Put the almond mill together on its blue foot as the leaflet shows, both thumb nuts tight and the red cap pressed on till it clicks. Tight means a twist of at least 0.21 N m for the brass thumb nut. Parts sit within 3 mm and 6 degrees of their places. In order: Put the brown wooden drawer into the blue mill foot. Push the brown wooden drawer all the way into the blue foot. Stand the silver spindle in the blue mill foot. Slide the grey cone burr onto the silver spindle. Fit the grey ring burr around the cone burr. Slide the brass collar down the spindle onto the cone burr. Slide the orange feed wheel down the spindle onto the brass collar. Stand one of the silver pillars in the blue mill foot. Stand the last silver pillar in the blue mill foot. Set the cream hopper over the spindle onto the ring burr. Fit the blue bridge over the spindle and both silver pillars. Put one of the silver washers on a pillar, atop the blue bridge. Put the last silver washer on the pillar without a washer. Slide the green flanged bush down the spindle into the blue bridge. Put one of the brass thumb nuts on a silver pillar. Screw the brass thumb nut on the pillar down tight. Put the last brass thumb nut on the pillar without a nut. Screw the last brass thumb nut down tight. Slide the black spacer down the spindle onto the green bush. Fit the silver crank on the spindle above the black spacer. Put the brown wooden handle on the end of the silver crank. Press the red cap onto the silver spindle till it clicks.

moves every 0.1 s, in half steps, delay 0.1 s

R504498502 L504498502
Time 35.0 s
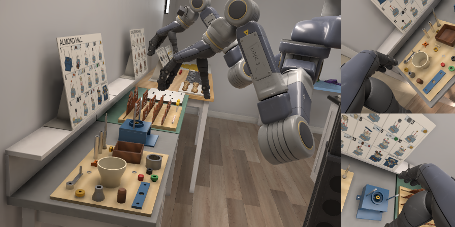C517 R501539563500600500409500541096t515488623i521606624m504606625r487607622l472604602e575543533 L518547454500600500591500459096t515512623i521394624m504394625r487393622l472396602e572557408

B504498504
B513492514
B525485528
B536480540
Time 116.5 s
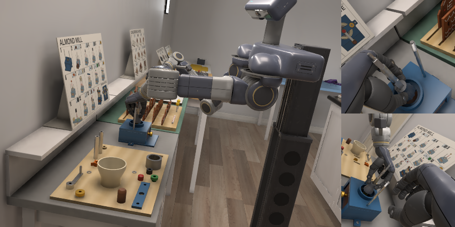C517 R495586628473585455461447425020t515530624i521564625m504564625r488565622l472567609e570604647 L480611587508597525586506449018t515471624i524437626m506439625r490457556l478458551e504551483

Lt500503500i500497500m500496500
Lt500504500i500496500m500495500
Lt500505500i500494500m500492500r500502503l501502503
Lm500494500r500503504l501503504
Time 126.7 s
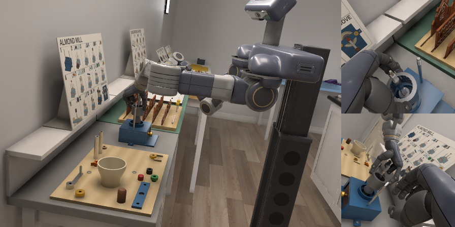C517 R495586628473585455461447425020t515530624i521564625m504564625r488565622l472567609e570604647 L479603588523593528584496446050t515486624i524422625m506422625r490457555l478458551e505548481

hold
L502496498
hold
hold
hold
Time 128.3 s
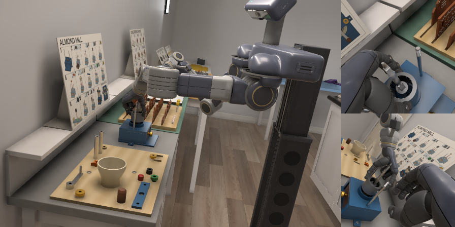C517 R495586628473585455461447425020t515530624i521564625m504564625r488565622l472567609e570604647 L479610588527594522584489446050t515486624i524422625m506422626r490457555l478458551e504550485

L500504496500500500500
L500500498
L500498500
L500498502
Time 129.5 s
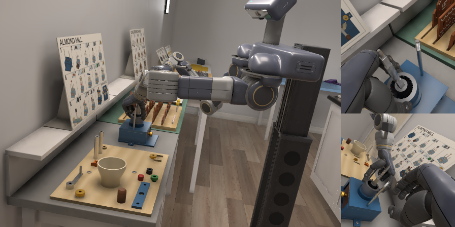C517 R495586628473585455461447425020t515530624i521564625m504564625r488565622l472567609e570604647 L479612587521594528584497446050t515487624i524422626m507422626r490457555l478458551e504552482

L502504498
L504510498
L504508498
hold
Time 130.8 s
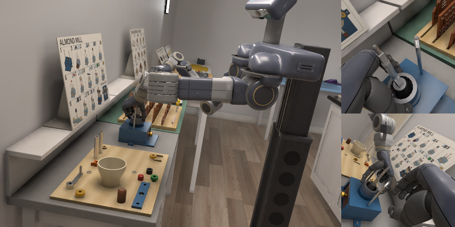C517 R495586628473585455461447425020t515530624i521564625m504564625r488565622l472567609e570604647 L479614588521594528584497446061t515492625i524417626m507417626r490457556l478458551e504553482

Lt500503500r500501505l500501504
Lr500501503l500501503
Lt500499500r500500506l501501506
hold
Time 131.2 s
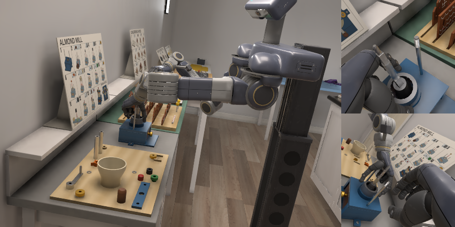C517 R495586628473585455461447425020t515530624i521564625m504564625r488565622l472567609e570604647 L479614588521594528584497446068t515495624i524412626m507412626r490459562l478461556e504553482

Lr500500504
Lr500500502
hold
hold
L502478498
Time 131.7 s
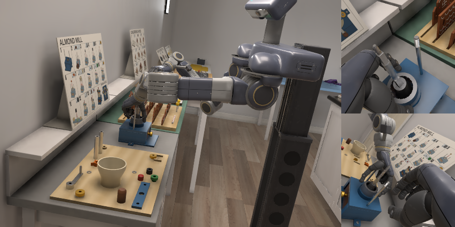C517 R495586628473585455461447425020t515530624i521564625m504564625r488565622l472567609e570604647 L479614588521594528584497446067t515494625i524412626m507412626r490460566l479461559e504553482

L502454498e500476496
L502428498e502460494
L504410498e502454498
L504402498e504456496
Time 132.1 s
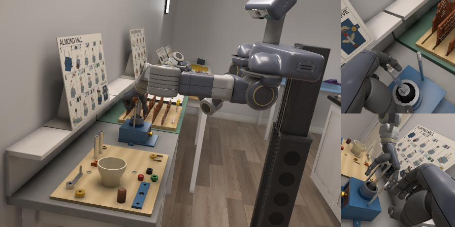C517 R495586628473585455461447425020t515530624i521564625m504564625r488565622l472567609e570604647 L479600588521594528584497446067t515494625i524412626m507412626r490460566l479461559e505545481

L502404498e504456502
L502418498e504464502
L504440498e504476500
L502468498e502488502
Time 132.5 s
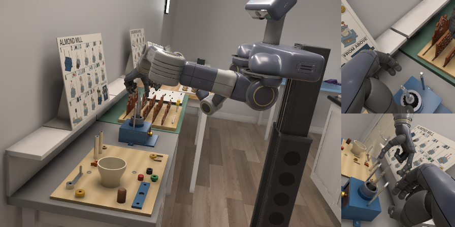C517 R495586628473585455461447425020t515530624i521564625m504564625r488565622l472567609e570604647 L479582587521594528584497446067t515494625i524412626m507412626r490460566l479461559e506537481

hold
hold
hold
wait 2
Lt500502500i499497500m499505498
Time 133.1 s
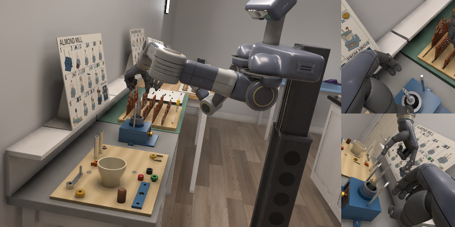C517 R495586628473585455461447425020t515530624i521564625m504564625r488565622l472567609e570604647 L479581587521594528584497446067t515494625i524412626m507412626r490460566l479461559e506537481

Lt500507500i496492500m498523489
Lt500513500i494488500m499536472
Lt501515499i494489499m500535460
Lt501511498i498491498m499520466
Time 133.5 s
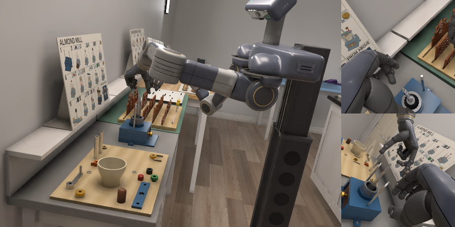C517 R495586628473585455461447425020t515530624i521564625m504564625r488565622l472567609e570604647 L479581587521594528584497446068t515507624i521402627m505448598r490460566l479461559e506537481

Lm501509477
Li497496498
Lm500500495
L504500494t499492501i497503501
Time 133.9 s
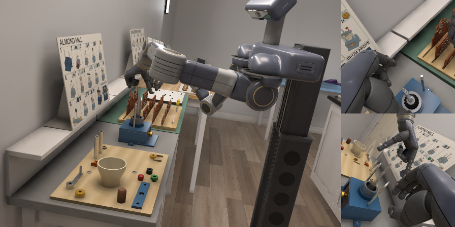C517 R495586628473585455461447425020t515530624i521564625m504564625r488565622l472567609e570604647 L479581587521594528584497446072t516512623i516395624m506457575r490460566l479461559e506537481

L500512472t499484502i499511502
L498526446502502500500t500485501i500517502
L497536424t500488500e515524433
L496542412502502500500t500490500i500510500e523528424
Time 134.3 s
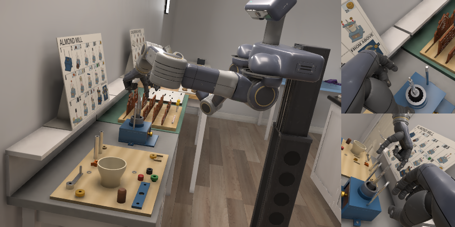C517 R495586628473585455461447425020t515530624i521564625m504564625r488565622l472567609e570604647 L478586578521594528583497445047t515495625i515411626m506456574r490460566l479461559e508540471

L495546408502502500500t500487500i500509500e528538422
L496546410502502500500t500487500i500510500e535538423
Re496498502 L496544410t500490500i500510500e539538429
L496546410500502500500t500500499i500502499e543542435
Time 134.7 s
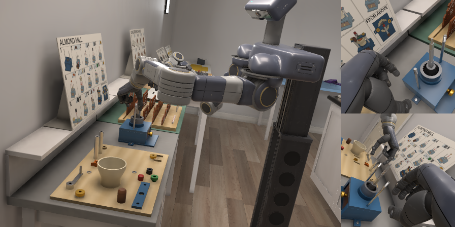C517 R495586627473585455461447425020t515530624i521564625m504564625r488565622l472567609e570604647 L477597558522593529583498444027t515481625i515423626m506456574r490460566l479461559e515548454

L494546410500504500500t501491498i501511498m500500498r500500498l500499499e546540439
L496546410502504500500t500501500i500503500m501500500r500501500l500499500e548542446
L496546410t501491499i501511499m500500499r500500499l500500499e552542448
L496546410500502502500t499502501i499499501m500500501r500500501l500500501e553542456
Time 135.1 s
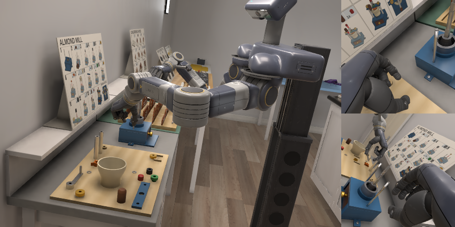C517 R495586627473585455461447425020t515530624i521564625m504564625r488565622l472567609e570604647 L475607538522593530582499442019t515477624i516430625m506457573r490460565l479461559e526557440

L494544410500502500500i499498500e553544462
L494544410500502500500l500500501e552540468
L496546412502502500500t500501500e550542474
L496544416e547540481
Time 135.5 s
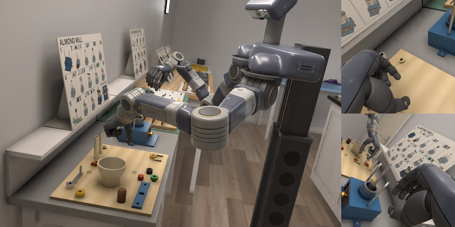C517 R495586627473585455461447425020t515530624i521564625m504564625r488565622l472567609e570604647 L473617518522593530581500441022t515479625i515428625m506457574r490460566l479461560e539567433

L497536430500502500500e535532489
L498526448e524522494
L498512472500502502500e510510497
L501502492e500502500
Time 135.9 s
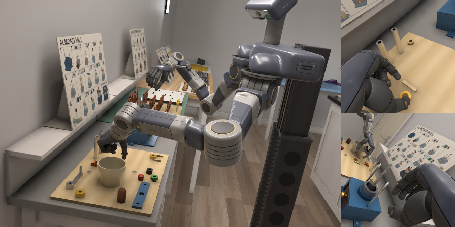C517 R495586627473585455461447425020t515530624i521564625m504564625r488565622l472567609e570604647 L472623507522593531580500440021t515478624i515428625m506457574r490460566l479461560e544572431

hold
L502500500
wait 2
L502498500
hold
L502498502
hold
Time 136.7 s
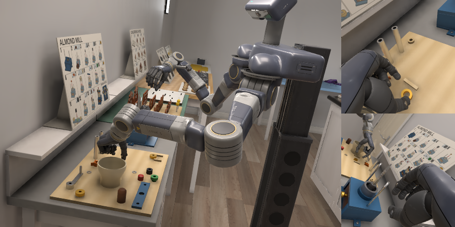C517 R495586627473585455461447425020t515530624i521564625m504564625r488565622l472567609e570604647 L472624507522593530580501440021t515478624i515428625m506457574r490460566l479461560e545572430

hold
hold
L502518500498500498500
L502536500
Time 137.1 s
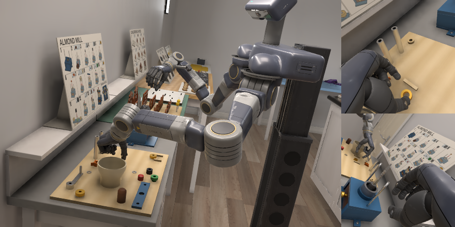C517 R495586627473585455461447425020t515530624i521564625m504564625r488565622l472567609e570604647 L472625507523593530580500440021t515478624i515428625m506457574r490460566l479461560e544572431

L502538502
L502530502
L502526500
L502522500
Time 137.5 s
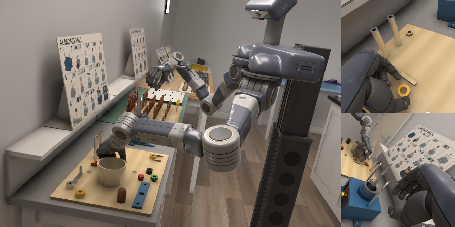C517 R495586627473585455461447425020t515530624i521564625m504564625r488565622l472567609e570604647 L472633507523593530580499440021t515478624i515428625m506457574r490460566l479461560e545577432

L502512500
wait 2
Lt500496500i500504500
Lt500495500
Li500505500
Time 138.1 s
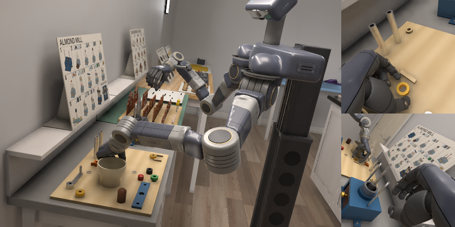C517 R495586627473585455461447425020t515530624i521564625m504564625r488565622l472567609e570604647 L472634507523593530580500440019t516477624i515430625m506457574r490460566l479461560e545578433

Lt499495500i500505500
Lt499495500i500505500
Li500506500
Lt499494500i500505500
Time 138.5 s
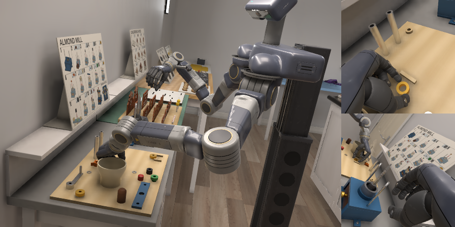C517 R495586627473585455461447425020t515530624i521564625m504564625r488565622l472567609e570604647 L472634507523593530580500440013t516474625i515435626m506457574r490460566l479461560e545578433

Li500506500
Lt499498499i500502499
Lt500493498i501506498m500500499r500500499l500500499
Lt500489497i502509497m500500497r500500497l501500497
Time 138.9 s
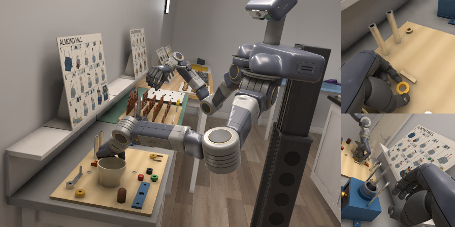C517 R495586627473585455461447425020t515530624i521564625m504564625r488565622l472567609e570604647 L472634507523593529580499440012t516473625i515437625m506456574r490460566l478461560e545578433

Li501508498
Lm500500497r500500497l501499497
Lm500500497r500500497
Lm500500497r500500497l500500498
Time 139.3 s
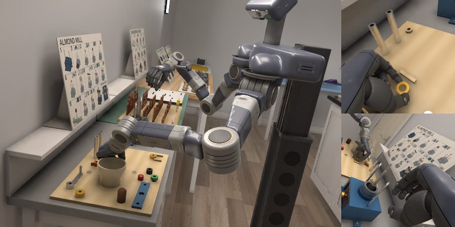C517 R495586627473585455461447425020t515530624i521564625m504564625r488565622l472567609e570604647 L472634507523593529580499440011t516473625i515438625m506456570r490460562l479460556e545578433

Lm500500497r500500497l500500498
hold
L502498502m500500497r500499497l500499498
L502476502e498482494
L503450510t500492498i501507498m500500497l500499498e491468493
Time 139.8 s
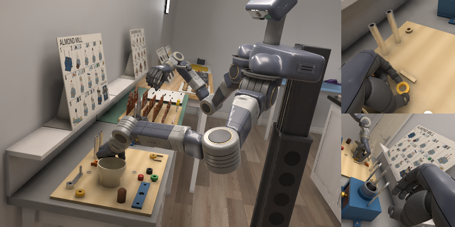C517 R495586627473585455461447425020t515530624i521564625m504564625r488565622l472567609e570604647 L472633507523593529580499440011t516472625i515437625m506456566r490459558l479459553e544576432

L505436536t500495499i501504499m500499499r499498499e478460498
L507436564m500500501r499499501l500500501
L508436582m500500502r500500502
L508436590m500500503l500501502
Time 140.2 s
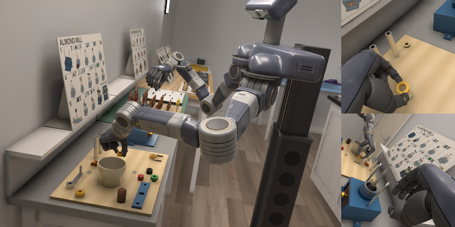C517 R495586627473585455461447425020t515530624i521564625m504564625r488565622l472567609e570604647 L473620517523593529580499440011t515472625i516436626m506456565r490458558l478459553e538567433

L509436592e442452532
L509436592e441448538
L509436592e439450549
L508438590i500505499r500500501l501500501e444454552
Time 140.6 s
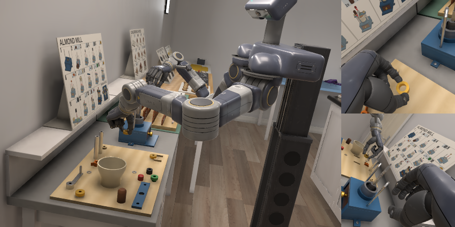C517 R495586627473585455461447425020t515530624i521564625m504564625r488565622l472567609e570604647 L474606537523593529580499440011t515472625i516436626m507456567r490459559l478460554e525556442

L508438590e446454558
L509438592e449458566
L509438592e453456572
L508438590
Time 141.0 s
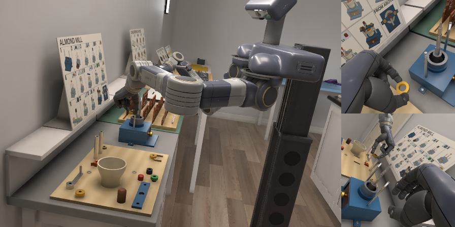C517 R495586627473585455461447425020t515530624i521564625m504564625r488565622l472567609e570604647 L476592558523593529580499440011t515472625i515436626m507456567r490459560l479460555e514546455

L508438590
L508438590e468462583
L508448584e476464578
L507462574e481474574
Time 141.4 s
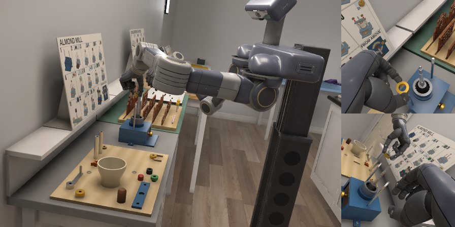C517 R495586628473585455461447425020t515530624i521564625m504564625r488565622l472567609e570604647 L477579578523593529580499440011t515472625i515436626m507456567r490459560l479460555e508537473

L508492550
L504518526
L503520508
hold
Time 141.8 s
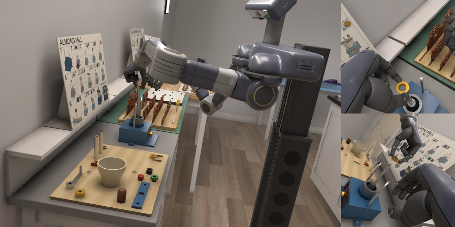C517 R495586628473585455461447425020t515530624i521564625m504564625r488565622l472567609e570604647 L478579588523593529580499440011t515472625i515436626m507456567r490459560l479460555e506537480

hold
hold
hold
hold
hold
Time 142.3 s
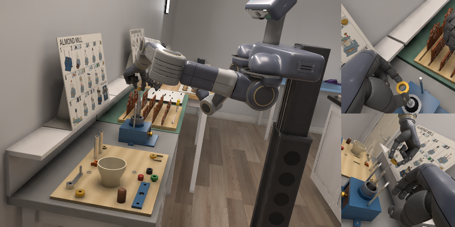C517 R495586628473585455461447425020t515530624i521564625m504564625r488565622l472567609e570604647 L478579588523593529580499440011t515472625i515436626m507456567r490459560l479460555e506537480

hold
hold
hold
L502498496
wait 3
L504506496502500500500t502495499
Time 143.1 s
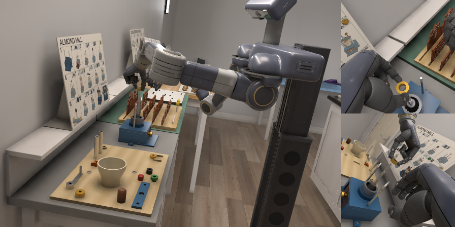C517 R495586628473585455461447425020t515530624i521564625m504564625r488565622l472567609e570604647 L478579588523593529580499440011t515472625i515436626m507456567r490459560l479460555e506538479

L506512494504500500500
L506520494504500500500
L504526498
L502530498t499495499
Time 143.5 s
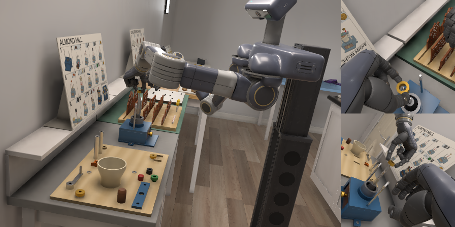C517 R495586628473585455461447425020t515530624i521564625m504564625r488565622l472567609e570604647 L479584587523592531580500440011t517472625i515436626m507456567r490459560l479460555e506541478

L502532498e498512502
L504538498
L504542498
L502544498
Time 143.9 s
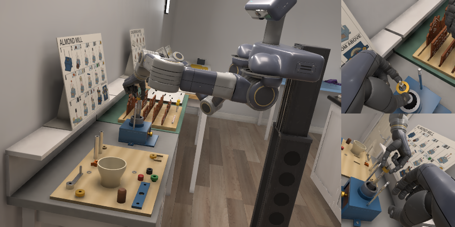C517 R495586628473585455461447425020t515530624i521564625m504564625r488565622l472567609e570604647 L479591587523592531580500440011t516472625i515436626m507456567r490459560l479460555e506543478

L502538498
L502528498
L502516498
L502510498e500500500
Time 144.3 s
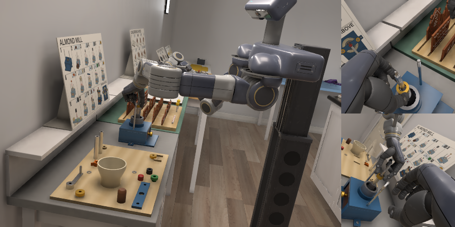C517 R495586628473585455461447425020t515530624i521564625m504564625r488565622l472567609e570604647 L479599587523592531580500440011t516472625i515436626m507456567r490459560l479460555e505548478

L502508498
L502506498
L502506498
hold
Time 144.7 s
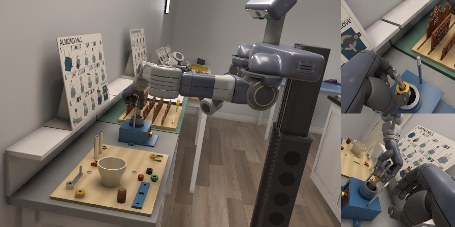C517 R495586628473585455461447425020t515530624i521564625m504564625r488565622l472567609e570604647 L479601587523592531580500440011t516472625i515436626m507456567r490459560l479460555e505548478

hold
hold
L504514498
L504526498
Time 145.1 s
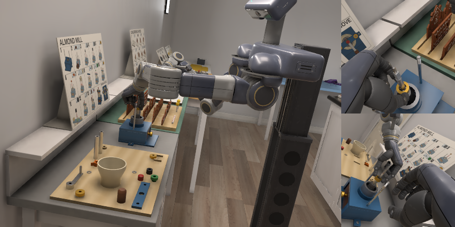C517 R495586628473585455461447425020t515530624i521564625m504564625r488565622l472567609e570604647 L479602587523592531580501440011t516472625i515436626m507456567r490459560l479460555e505549478

L502524498
L502516498
L502508498
hold
